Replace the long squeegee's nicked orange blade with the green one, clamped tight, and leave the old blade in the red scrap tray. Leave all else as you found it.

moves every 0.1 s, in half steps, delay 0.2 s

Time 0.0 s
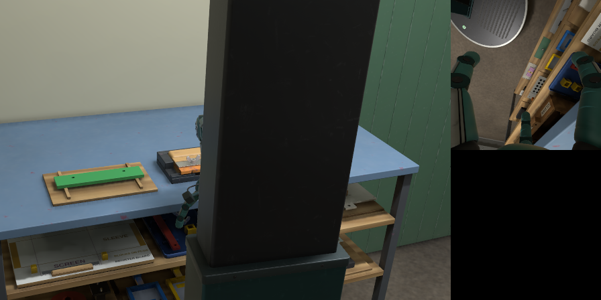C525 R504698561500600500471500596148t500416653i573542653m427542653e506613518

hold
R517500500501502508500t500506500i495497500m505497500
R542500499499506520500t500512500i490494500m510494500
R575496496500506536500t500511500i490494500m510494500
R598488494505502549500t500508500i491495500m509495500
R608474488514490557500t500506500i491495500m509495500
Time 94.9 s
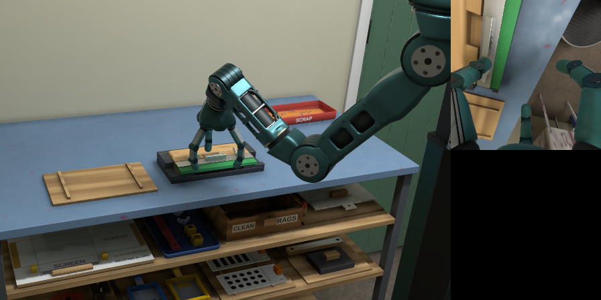C525 R503671603500600500524500403106t500436652i552530653m448530652e557646559

R581500547
R565504538
R546516526
R524526515
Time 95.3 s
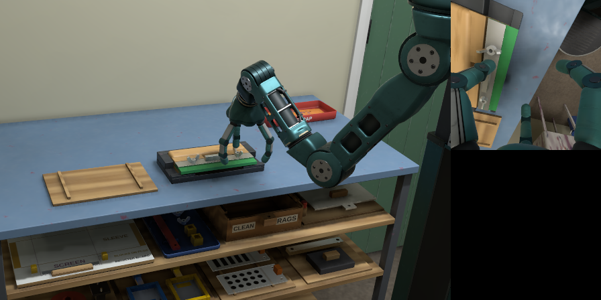C525 R521671613500600500524500403104t500439653i552530653m448530652e567650562

R510530505
R503524501
hold
hold
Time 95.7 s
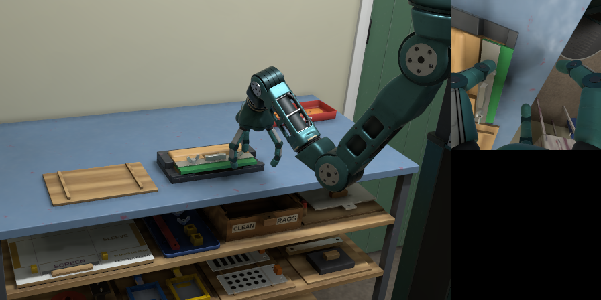C525 R526676615500600500524500403104t500439653i552530653m448530652e572653562

hold
R498500501
hold
R497500491
R495500481
R489500474
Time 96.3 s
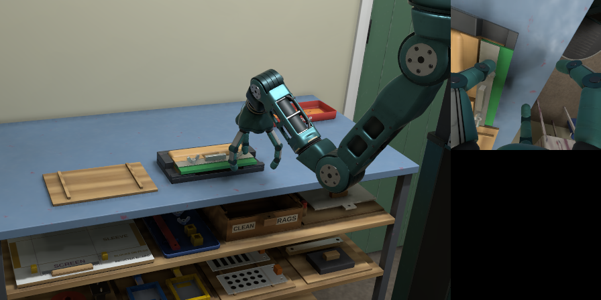C525 R526677616500600500524500403104t500439653i552530653m448530652e573653562

R480500475
R468500482
R457500494t500502500
R459500517
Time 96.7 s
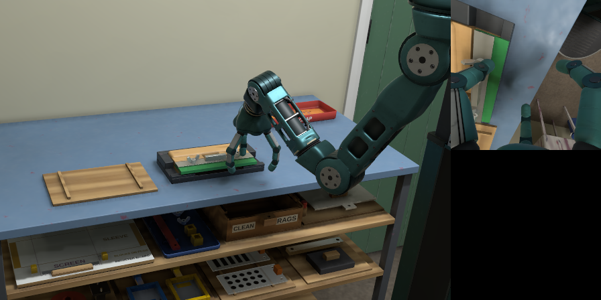C525 R523676611500600500524500403105t500438653i552530653m448530652e572653560

R471500536t500500499
R496500546
R520500544
R542500527t500495500
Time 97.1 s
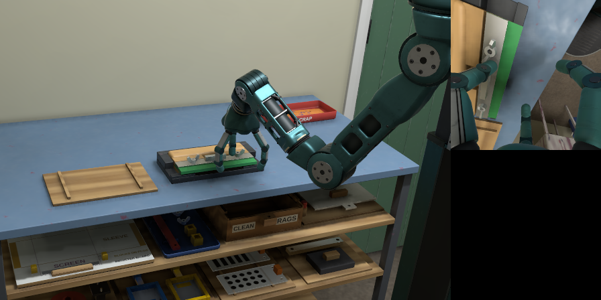C525 R516677614500600500524500403102t500443653i552530653m448530652e567650562

R550500503
R544502475t500496500
R527502456
R497500452t500502500
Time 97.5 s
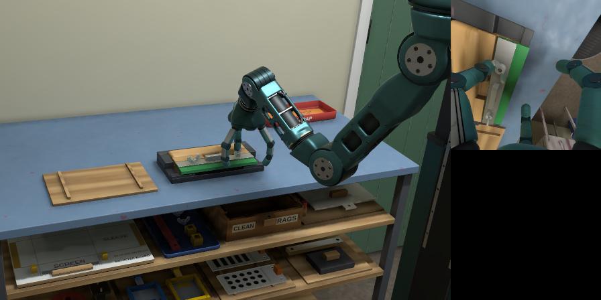C525 R522676619500600500524500403105t500438652i552530653m448530652e570651564

R470500460t500505501
R453500481t500506501
R449500506t500505501
R463500533t500502500
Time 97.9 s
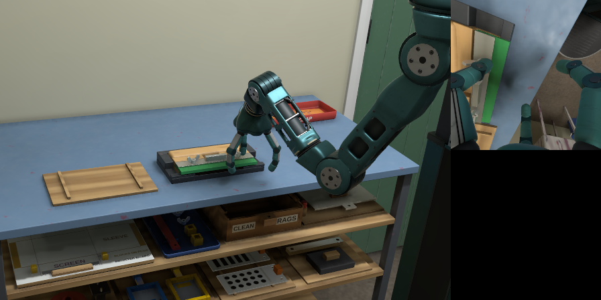C525 R523677611500600500524500403106t500436652i552530653m448530652e572653560

R486500548
R515500546t500498500
R538500533t500496500
R549502506t500495500
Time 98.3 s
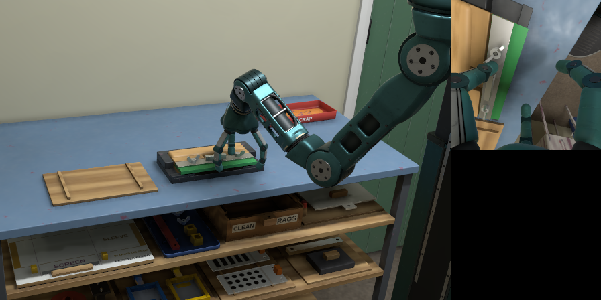C525 R516677616501600500524500403101t500444653i552530653m448530652e567650563

R549502482
R528500460t500499500
R504500452
R476500458t500504500
